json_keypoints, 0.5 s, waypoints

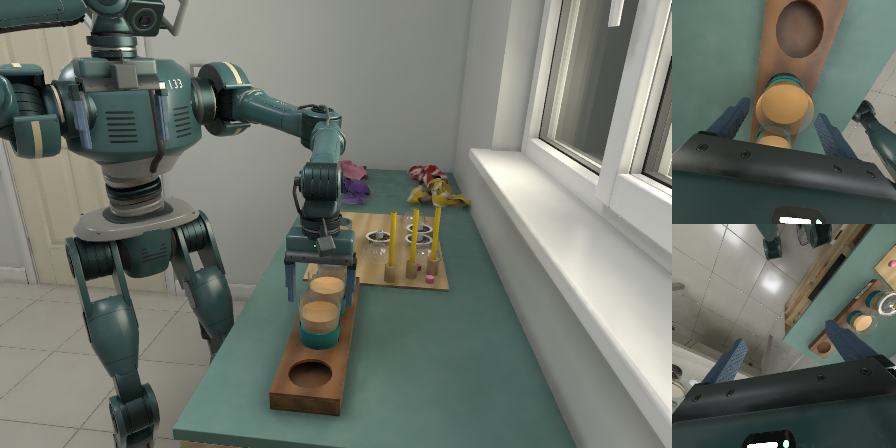R 350 -121 392, 0 0 -100, 0 100 0, 110. L 585 95 123, -1 0 -100, -73 -68 1, 91. Base. Camera 1137 -350 530, -71 61 -36, 65 76 1
{"right": {"points": [349.8, -121.5, 511.6, 349.7, -186.4, 391.5, 349.7, -56.4, 391.6]}, "left": {"points": [586.1, 95.1, 242.7, 544.3, 57.3, 123.1, 626.1, 132.7, 122.4]}, "base": [0.0, 0.0, 0.000]}

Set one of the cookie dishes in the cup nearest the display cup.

{"right": {"points": [349.7, -121.3, 511.7, 349.6, -186.3, 391.7, 349.6, -56.3, 391.7]}, "left": {"points": [551.5, 175.7, 309.0, 524.5, 151.5, 189.2, 577.1, 199.6, 188.8]}, "base": [-0.2, 0.0, 0.000]}
